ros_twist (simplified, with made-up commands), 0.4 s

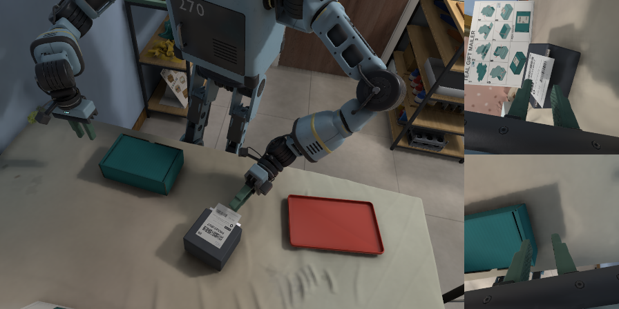R 501 -156 146, -2 8 -100, 26 -96 -9, 30. L 443 327 88, 91 -21 -35, -35 1 -94, 29. Base. Camera 866 504 863, -58 -28 -77, -50 86 7

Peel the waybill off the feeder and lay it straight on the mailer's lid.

right_twist: {linear: {x: 0.000, y: 0.000, z: 0.000}, angular: {x: 0.00, y: 0.00, z: 0.00}}
right_gripper: {position: 0.030}
left_twist: {linear: {x: 0.039, y: -0.009, z: -0.015}, angular: {x: 0.00, y: -0.01, z: 0.02}}
left_gripper: {position: 0.029}
cmd_vel: {linear: {x: 0.000, y: 0.000}, angular: {z: 0.000}}
